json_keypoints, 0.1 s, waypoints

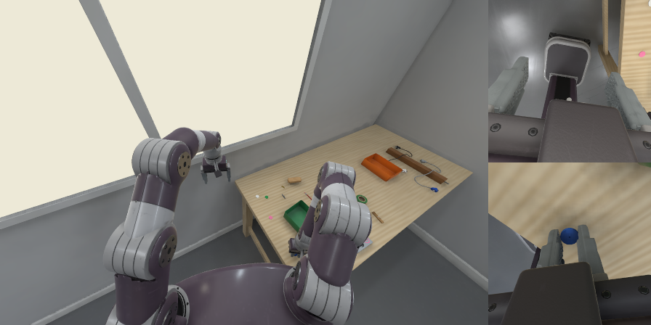R 234 -289 37, -1 0 -100, -24 -97 0, 21. L 510 50 323, 0 0 -100, 0 -100 0, 94. Base. Camera 24 -12 908, 70 -9 -71, -13 -99 0
{"right": {"points": [234.5, -289.0, 157.1, 238.6, -268.8, 37.1, 228.5, -308.7, 37.1]}, "left": {"points": [510.7, 49.4, 443.1, 510.4, -7.4, 323.0, 510.4, 106.6, 323.2]}, "base": [0.0, 0.0, 0.000]}

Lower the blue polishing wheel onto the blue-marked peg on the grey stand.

{"right": {"points": [239.4, -329.7, 207.1, 242.6, -312.5, 87.1, 234.2, -346.8, 87.1]}, "left": {"points": [510.6, 49.8, 443.9, 510.4, -7.1, 323.8, 510.5, 106.9, 323.9]}, "base": [0.9, 0.1, -0.001]}
